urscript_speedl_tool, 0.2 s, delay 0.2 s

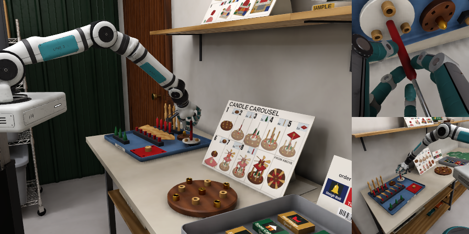R 67 383 1575, 27 76 58, 33 -65 69, 61, tips 0 -39 146, 13 -3 146, 23 31 147, -23 31 147, -13 -3 146. Base. Camera 506, -1 22 98, 100 2 0

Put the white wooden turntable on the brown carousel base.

speedl(in_tool([-0.007, 0.041, -0.073, 0.00, 0.00, 0.00]), a=5)
rq_move(157)
set_thumb([0.000, 0.000, 0.000])
set_index([0.000, 0.000, 0.000])
set_middle([0.000, 0.000, 0.000])
set_ring([0.000, 0.000, 0.000])
set_little([0.000, 0.000, 0.000])
set_base([0.000, 0.000, 0.00])
